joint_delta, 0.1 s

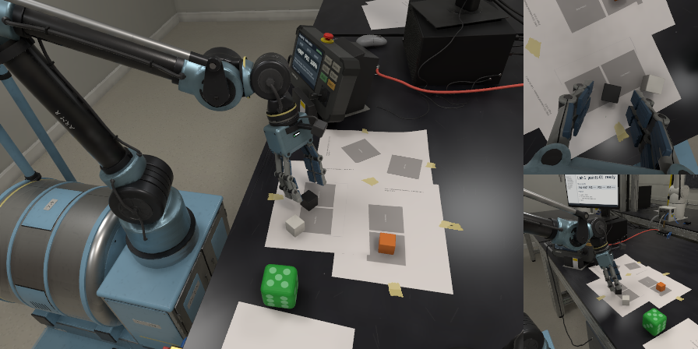R joints -14 -17 115 -14 78 51, 666 38 60, 25 -18 -95, -58 -81 0, 62. Camera 793 -538 646, -27 68 -68, 96 26 -12

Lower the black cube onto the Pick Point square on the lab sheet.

R508525541500500499500
